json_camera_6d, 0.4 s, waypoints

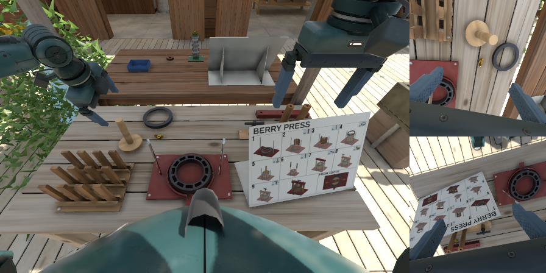R 196 -68 316, 0 66 75, -100 0 0, 110. L -296 -95 521, 3 38 93, 6 -93 37, 110. Base. Head 0 49. Camera 629, 0 -66 -75
{"right": {"position": [0.196, -0.068, 0.316], "rotation": [0.000, 0.750, -0.662, -1.000, -0.001, -0.001], "gripper": 0.110}, "left": {"position": [-0.296, -0.095, 0.521], "rotation": [-0.998, -0.044, 0.051, 0.060, -0.925, 0.374], "gripper": 0.110}, "base": [0.000, 0.000, 0.000], "head": [0.000, 0.848]}

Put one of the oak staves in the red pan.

{"right": {"position": [0.196, -0.068, 0.316], "rotation": [0.000, 0.750, -0.662, -1.000, 0.000, 0.000], "gripper": 0.110}, "left": {"position": [-0.334, -0.045, 0.498], "rotation": [-1.000, 0.012, 0.000, -0.009, -0.755, 0.655], "gripper": 0.110}, "base": [0.000, 0.000, 0.000], "head": [0.000, 0.847]}
